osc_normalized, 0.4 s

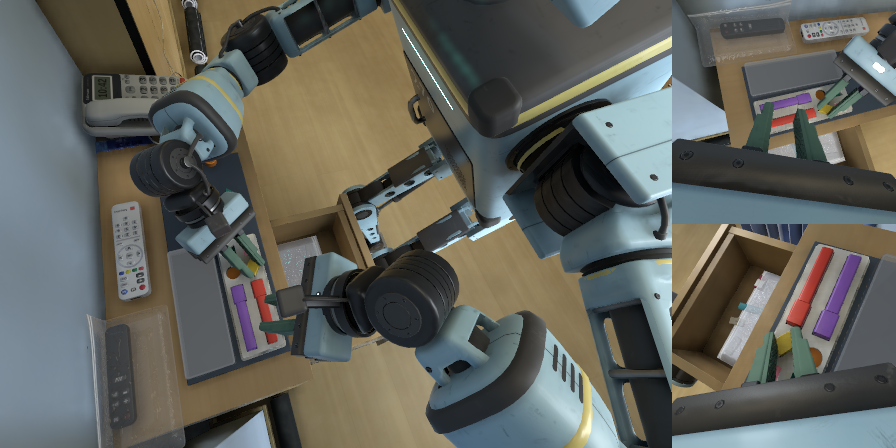R 479 129 154, -38 53 -76, 81 59 1, 18. L 467 245 267, 59 -27 -76, -42 -91 0, 25. Base. Camera 478 340 721, -26 -39 -88, -94 32 14

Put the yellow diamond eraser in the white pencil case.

[0.000, 0.000, 0.000, 0.000, 0.000, 0.000, 0.41, 0.000, 0.000, 0.000, 0.000, 0.000, 0.000, 0.55, 0.000, 0.000, 0.000]
